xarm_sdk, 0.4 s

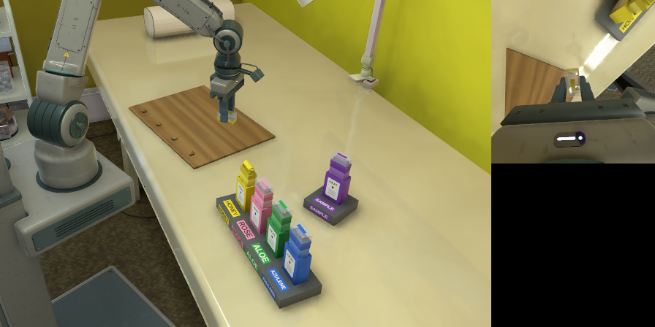R 444 -187 192, 1 0 -100, -94 -34 -1, 24. Base. Camera -377 -1025 886, 59 55 -59, 70 -71 4
arm.set_servo_cartesian([443.5, -186.7, 191.8, -179.7, -0.1, -70.3])
arm.set_gripper_position(187)
base.move(0.0, 0.0, 0.0)

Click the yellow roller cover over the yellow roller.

arm.set_servo_cartesian([407.8, -257.8, 210.4, -180.0, -0.3, -87.8])
arm.set_gripper_position(141)
